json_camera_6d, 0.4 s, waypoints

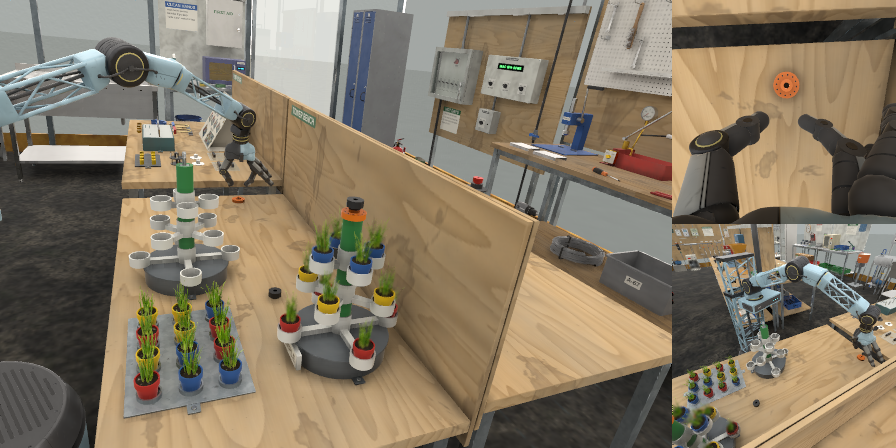R -390 -171 1780, -15 82 56, 96 -2 30, 39, tips 0 -32 175, 30 124 157, 0 30 178, -30 124 158. Camera 1408, 10 -92 -37
{"arm": {"position": [-0.390, -0.171, 1.780], "rotation": [-0.252, -0.576, 0.778, 0.955, -0.020, 0.295], "gripper": 0.039, "thumb": [0.000, -0.032, 0.175], "index": [0.030, 0.124, 0.157], "middle": [0.000, 0.030, 0.178], "ring": [-0.030, 0.124, 0.158]}}

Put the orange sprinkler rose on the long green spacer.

{"arm": {"position": [-0.392, -0.170, 1.790], "rotation": [-0.209, -0.561, 0.801, 0.967, 0.004, 0.256], "gripper": 0.043, "thumb": [0.000, -0.036, 0.176], "index": [0.030, 0.124, 0.157], "middle": [0.000, 0.034, 0.178], "ring": [-0.030, 0.125, 0.157]}}
